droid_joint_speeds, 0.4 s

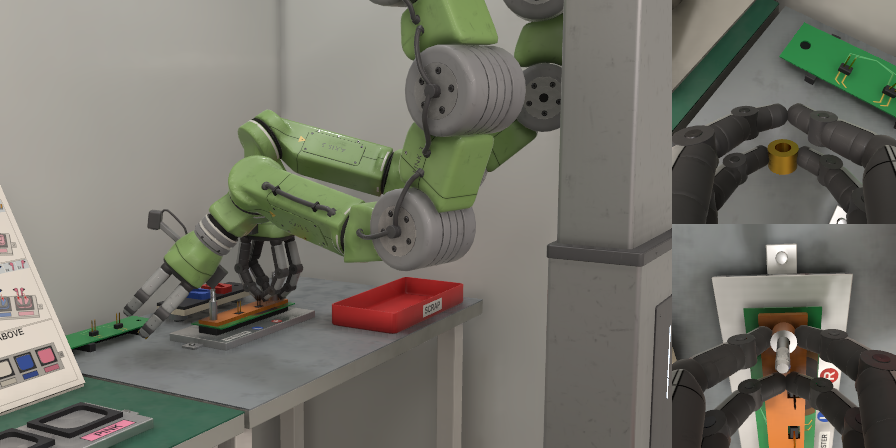R joints -19 -4 43 66 132 131 -29, 485 -62 48, 0 0 -100, -100 0 0, 12, tips 18 -14 147, 18 14 146, -18 7 144, -18 -6 143. L joints -14 -27 35 92 126 82 -67, 513 210 59, 59 34 -73, 50 -87 0, 0, tips 19 9 143, 18 -5 142, -18 -17 146, -18 16 146. Torso joints 750. Base. Camera -468 1256 407, 52 -84 -15, -85 -53 0

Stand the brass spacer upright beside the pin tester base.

[0.00, 0.00, 0.00, 0.00, 0.00, 0.00, 0.00, 1.00, 0.000, 0.000, 0.000, 0.000, 0.000, 0.000, 0.000, 0.000, 0.000, 0.000, 0.000, 0.000, -0.28, -0.01, -0.35, -0.05, -0.64, -0.54, 0.99, 1.00, 0.000, 0.000, 0.000, 0.000, 0.000, 0.000, 0.000, 0.000, 0.000, 0.000, 0.000, 0.000, 0.000, 0.000, 0.000, 0.000]
